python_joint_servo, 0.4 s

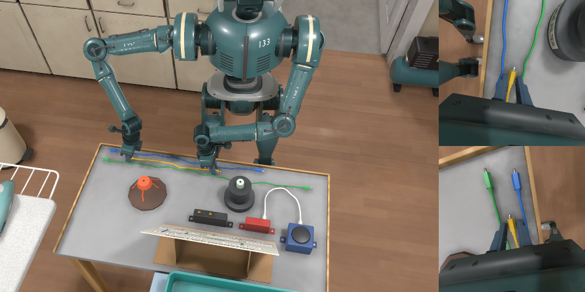R joints 45 85 -95 112 -132 55 144, 266 -466 15, 3 -23 -97, -99 12 -6, 22. L joints 44 -12 -88 73 -143 99 166, 315 -106 17, 9 21 -97, 98 -17 6, 18. Torso joints 469. Base. Camera 1208 -28 1393, -59 -4 -80, -5 100 -1
right.servo_j([0.794, 1.483, -1.661, 1.952, -2.298, 0.956, 2.515])
right.gripper.move(0.022)
left.servo_j([0.765, -0.202, -1.544, 1.279, -2.494, 1.729, 2.891])
left.gripper.move(0.018)
torso.move(0.469)
base.move(0.000, 0.000, 0.000)

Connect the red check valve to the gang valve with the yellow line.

right.servo_j([0.794, 1.483, -1.661, 1.953, -2.297, 0.957, 2.515])
right.gripper.move(0.000)
left.servo_j([0.762, -0.198, -1.547, 1.276, -2.496, 1.723, 2.890])
left.gripper.move(0.000)
